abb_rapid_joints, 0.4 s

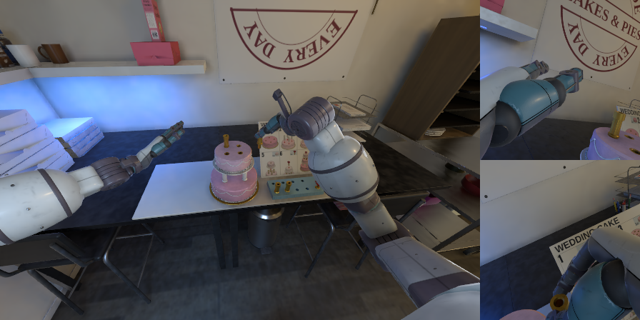R joints 50 40 -7 130 26 -94 92, 706 -290 1174, 55 48 -68, 65 -76 -1, 8, tips 22 36 153, 25 74 155, 8 55 79. L joints 97 51 -92 101 33 5 94, 773 17 1097, 5 -87 -48, -87 20 -46, 58, tips 88 -109 107, 46 -181 114, 8 -193 122. Torso joints 494. Base. Head -18 37. Camera 189 -27 1474, 75 -25 -61, -32 -95 0
T_ROB_R: MoveAbsJ [49.6,39.7,-7.0,129.9,26.4,-93.6,92.4], vmax, fine, tool0;
T_ROB_R: g_MoveTo 7.9;
T_ROB_R: Set_thumb [21.6,36.4,153.1];
T_ROB_R: Set_index [24.5,73.9,155.1];
T_ROB_R: Set_middle [8.5,55.4,79.2];
T_ROB_L: MoveAbsJ [97.4,50.8,-91.6,101.3,33.2,5.5,94.0], vmax, fine, tool0;
T_ROB_L: g_MoveTo 57.9;
T_ROB_L: Set_thumb [88.2,-108.6,106.5];
T_ROB_L: Set_index [46.5,-180.8,114.4];
T_ROB_L: Set_middle [7.8,-193.0,122.1];
Set_torso [493.6];
Set_base [0.0,0.0,0.0];
Set_head [-18.4,37.4];

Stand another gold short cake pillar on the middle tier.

T_ROB_R: MoveAbsJ [57.3,33.7,-16.2,123.1,20.0,-93.5,93.5], vmax, fine, tool0;
T_ROB_R: g_MoveTo 0.0;
T_ROB_R: Set_thumb [24.1,50.3,149.9];
T_ROB_R: Set_index [26.4,60.0,150.7];
T_ROB_R: Set_middle [8.5,54.9,79.4];
T_ROB_L: MoveAbsJ [97.4,50.9,-91.5,101.3,33.2,5.4,93.9], vmax, fine, tool0;
T_ROB_L: g_MoveTo 57.5;
T_ROB_L: Set_thumb [88.7,-108.2,106.2];
T_ROB_L: Set_middle [7.9,-194.1,120.5];
Set_base [0.1,-0.1,0.0];
Set_head [-18.3,37.4];
